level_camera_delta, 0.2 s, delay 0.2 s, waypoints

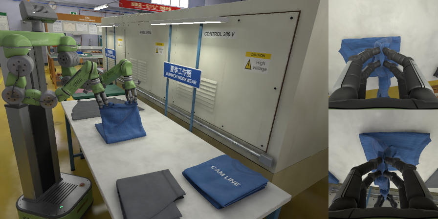R -379 446 1308, 27 96 3, -51 12 85, 1, tips 19 -8 146, 18 10 146, -18 5 146, -18 -11 146. L -204 444 1416, 20 98 -7, 50 -17 -85, 1, tips 18 4 146, 18 -13 147, -18 -11 148, -18 7 147. Base. Camera 667, 2 33 94, 100 -5 0

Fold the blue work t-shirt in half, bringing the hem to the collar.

R502502496500500501499t500526484i500462475m500465475r500536477 L502502496501500502499t500474483i500539475m500540473r500461473 B499501499
